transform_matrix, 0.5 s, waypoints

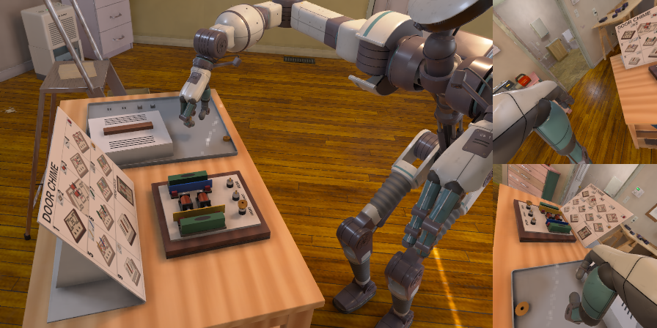R 550 -515 77, 0 0 -100, 93 36 0, 18, tips 24 31 133, 25 85 135, 9 54 93. L 617 291 294, 0 0 -100, -100 -9 0, 119, tips 22 14 152, 30 -130 154, 6 -130 154. Base. Camera 1180 470 732, -54 -62 -57, -78 63 5
right matrix: -0.356 0.934 0.002 0.550 0.934 0.356 0.004 -0.515 0.003 0.003 -1.000 0.077; gripper: 0.018; thumb: 0.024 0.031 0.133; index: 0.025 0.085 0.135; middle: 0.009 0.054 0.093
left matrix: 0.089 -0.996 0.003 0.617 -0.996 -0.089 -0.003 0.291 0.003 -0.003 -1.000 0.294; gripper: 0.119; thumb: 0.022 0.014 0.152; index: 0.030 -0.130 0.154; middle: 0.006 -0.130 0.154
base: 0.000 0.000 0.000

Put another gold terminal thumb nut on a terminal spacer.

right matrix: -0.443 0.896 0.001 0.503 0.896 0.443 0.009 -0.669 0.008 0.005 -1.000 0.043; gripper: 0.019; thumb: 0.024 0.030 0.133; index: 0.025 0.086 0.135
left matrix: 0.089 -0.996 0.003 0.617 -0.996 -0.089 -0.002 0.291 0.002 -0.003 -1.000 0.294
